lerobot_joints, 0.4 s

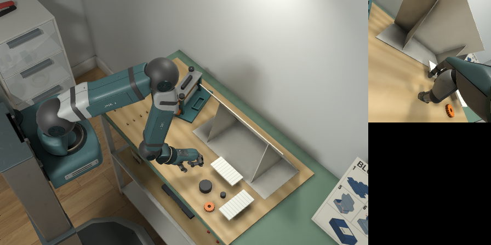R joints 24 65 132 -66 -4, 441 -152 58, 17 -12 -98, 92 -34 20, 30, tips 15 16 124, 16 78 125, 6 44 74. Torso joints 855. Base. Camera -62 -895 1467, 33 52 -78, 83 -56 -2
{"j1.pos": 23.6, "j2.pos": 64.6, "j3.pos": 132.0, "j4.pos": -65.5, "j5.pos": -4.2, "grip.pos": 32, "thumb_x.pos": 15.2, "thumb_y.pos": 15.7, "thumb_z.pos": 124.4, "index_x.pos": 15.6, "index_y.pos": 78.4, "index_z.pos": 125.5, "middle_x.pos": 6.5, "middle_y.pos": 43.5, "middle_z.pos": 74.0, "t1.pos": 854.6, "forward.pos": 0.0, "left.pos": 0.0, "turn_left.pos": 0.0}

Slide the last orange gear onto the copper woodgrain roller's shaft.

{"j1.pos": 28.7, "j2.pos": 65.2, "j3.pos": 131.0, "j4.pos": -67.7, "j5.pos": -24.3, "grip.pos": 31, "thumb_x.pos": 15.3, "thumb_y.pos": 15.6, "thumb_z.pos": 124.4, "index_x.pos": 15.6, "index_y.pos": 78.6, "index_z.pos": 125.5, "middle_x.pos": 6.5, "middle_y.pos": 43.6, "middle_z.pos": 73.9, "t1.pos": 854.6, "forward.pos": 0.0, "left.pos": 0.0, "turn_left.pos": 0.0}
